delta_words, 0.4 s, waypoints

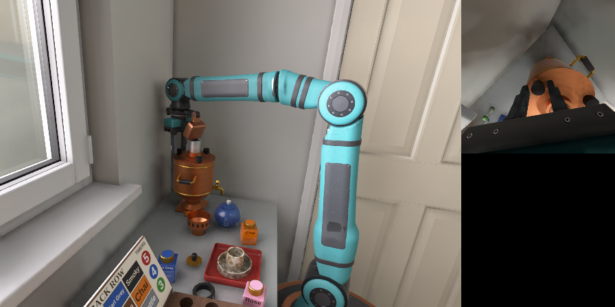R -175 315 1007, 0 100 0, 62 0 78, 35. Camera 558, 2 30 95, 100 -8 0

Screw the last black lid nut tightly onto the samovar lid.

R down 1 tipaway 0 close 35
